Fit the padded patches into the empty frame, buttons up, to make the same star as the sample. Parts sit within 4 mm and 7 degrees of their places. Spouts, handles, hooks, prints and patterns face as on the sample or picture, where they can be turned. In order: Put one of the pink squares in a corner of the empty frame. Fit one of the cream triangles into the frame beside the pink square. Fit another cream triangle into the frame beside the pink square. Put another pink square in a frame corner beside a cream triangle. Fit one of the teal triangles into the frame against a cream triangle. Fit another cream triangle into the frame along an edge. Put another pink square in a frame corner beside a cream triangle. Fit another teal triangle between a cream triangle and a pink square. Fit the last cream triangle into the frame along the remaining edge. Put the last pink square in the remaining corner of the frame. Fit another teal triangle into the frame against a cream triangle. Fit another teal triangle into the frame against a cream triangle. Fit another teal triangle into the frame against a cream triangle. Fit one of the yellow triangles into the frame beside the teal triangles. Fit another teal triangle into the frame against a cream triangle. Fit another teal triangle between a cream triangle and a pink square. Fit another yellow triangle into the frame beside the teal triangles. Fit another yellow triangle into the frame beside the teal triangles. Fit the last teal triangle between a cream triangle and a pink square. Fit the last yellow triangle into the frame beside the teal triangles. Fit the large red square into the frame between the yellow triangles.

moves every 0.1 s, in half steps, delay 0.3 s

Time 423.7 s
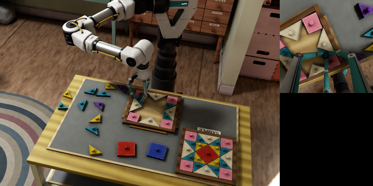C543 R515783542501600500465500594024t500481699i515509699m484509699e436717582

R365474487503534494500t500501500
R355484487503534494500
R351492485501534492500
R351496485501534492500
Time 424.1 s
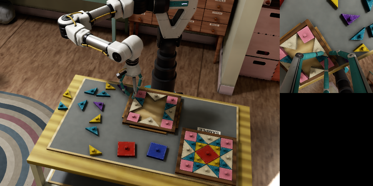C543 R502777540504600501478500597023t500482699i515509699m484509699e430713590

R349496486501534494500
R351498485503534494500
R349498486503534494500
R351498487503534494500
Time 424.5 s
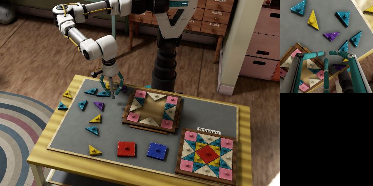C543 R476776537509600501499499600022t500483699i515509699m484509699e419709610

R349498488501534494500
R351496487501534494500
R349498488501536494500
R351500487501536494500
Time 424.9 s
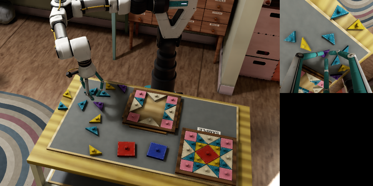C543 R455776535513599501515497599022t500483699i515509699m484509699e417707618

R363504488501536494500
R384508491501534494500
R414512493501528494500
R445512497501520496500
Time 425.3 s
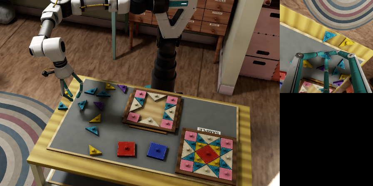C543 R431776532518598499533495594022t500483699i515509699m484509699e416705622

R472510500
R488504502
hold
hold
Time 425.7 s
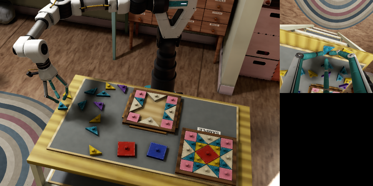C543 R418778531521598498547492588022t500483699i515509699m484509699e416706622

R502496502
hold
hold
hold
R504496501
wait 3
